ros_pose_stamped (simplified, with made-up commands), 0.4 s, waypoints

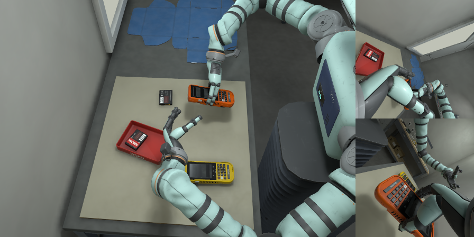R 428 -111 139, 22 19 -96, -3 98 18, 68, tips 12 1 105, 18 82 106, 4 82 105. L 496 94 297, -54 -80 24, -64 58 49, 81, tips 13 11 103, 17 -88 105, 3 -89 106. Base. Camera 465 593 981, 7 -58 -81, -100 -7 -3
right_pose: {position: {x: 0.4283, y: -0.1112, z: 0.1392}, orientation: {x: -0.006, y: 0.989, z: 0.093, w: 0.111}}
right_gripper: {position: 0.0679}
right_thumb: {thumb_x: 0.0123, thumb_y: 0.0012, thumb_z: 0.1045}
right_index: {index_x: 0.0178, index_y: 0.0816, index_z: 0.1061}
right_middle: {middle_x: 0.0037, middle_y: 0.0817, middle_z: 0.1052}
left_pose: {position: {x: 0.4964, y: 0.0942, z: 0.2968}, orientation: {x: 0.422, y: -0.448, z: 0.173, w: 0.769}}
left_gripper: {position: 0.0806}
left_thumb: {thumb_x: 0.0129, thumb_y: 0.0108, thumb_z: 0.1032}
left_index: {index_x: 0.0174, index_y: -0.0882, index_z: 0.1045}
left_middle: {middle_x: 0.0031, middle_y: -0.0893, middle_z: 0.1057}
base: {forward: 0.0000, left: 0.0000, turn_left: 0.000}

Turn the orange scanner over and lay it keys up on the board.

right_pose: {position: {x: 0.4267, y: -0.1273, z: 0.0711}, orientation: {x: 0.033, y: 0.999, z: 0.006, w: 0.029}}
right_gripper: {position: 0.0534}
right_thumb: {thumb_x: 0.0153, thumb_y: 0.0422, thumb_z: 0.0975}
right_index: {index_x: 0.0165, index_y: 0.0587, index_z: 0.1076}
right_middle: {middle_x: 0.0034, middle_y: 0.0676, middle_z: 0.1047}
left_pose: {position: {x: 0.4964, y: 0.0944, z: 0.2968}, orientation: {x: 0.422, y: -0.448, z: 0.173, w: 0.769}}
left_thumb: {thumb_x: 0.0132, thumb_y: 0.0105, thumb_z: 0.1030}
left_index: {index_x: 0.0173, index_y: -0.0886, index_z: 0.1044}
left_middle: {middle_x: 0.0032, middle_y: -0.0895, middle_z: 0.1056}
base: {forward: 0.0002, left: -0.0001, turn_left: 0.000}
